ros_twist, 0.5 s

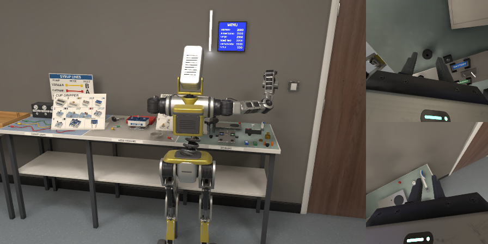R 553 -587 1184, 65 -24 -72, -34 -94 0, 24. L 355 -140 908, 0 0 -100, 76 -64 0, 47. Base. Camera -1668 -116 1591, 95 9 -29, 9 -100 1

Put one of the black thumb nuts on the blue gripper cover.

right_twist: {linear: {x: 0.000, y: 0.000, z: 0.000}, angular: {x: 0.00, y: 0.00, z: 0.00}}
right_gripper: {position: 0.024}
left_twist: {linear: {x: 0.001, y: 0.001, z: -0.045}, angular: {x: 0.00, y: 0.00, z: 0.00}}
left_gripper: {position: 0.047}
cmd_vel: {linear: {x: 0.000, y: 0.000}, angular: {z: 0.000}}
